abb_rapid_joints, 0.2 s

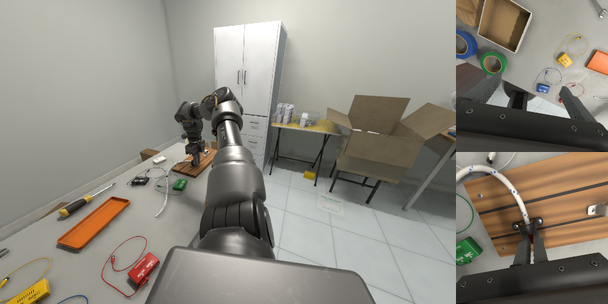R joints -20 113 -12 67 -67 32 92, 324 -778 817, 0 0 -100, -29 -96 0, 7. L joints 149 -15 -143 70 -29 75 -169, 527 -23 1071, 0 0 -100, 0 -100 0, 110. Torso joints 542. Base. Head -82 28. Camera 63 -91 1266, 12 -87 -47, -99 -14 0
T_ROB_R: MoveAbsJ [-19.7,113.1,-12.3,67.3,-67.0,32.4,92.3], vmax, fine, tool0;
T_ROB_R: g_MoveTo 7.0;
T_ROB_L: MoveAbsJ [149.2,-15.4,-142.8,70.1,-29.1,74.7,-169.0], vmax, fine, tool0;
T_ROB_L: g_MoveTo 110.0;
Set_torso [542.4];
Set_base [0.0,0.0,0.0];
Set_head [-82.2,28.2];

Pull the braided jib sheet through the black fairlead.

T_ROB_R: MoveAbsJ [-14.3,112.3,-15.6,68.9,-68.6,30.9,91.3], vmax, fine, tool0;
T_ROB_R: g_MoveTo 0.3;
T_ROB_L: MoveAbsJ [149.3,-15.3,-142.7,70.3,-29.1,74.6,-168.9], vmax, fine, tool0;
Set_base [0.2,0.0,0.0];
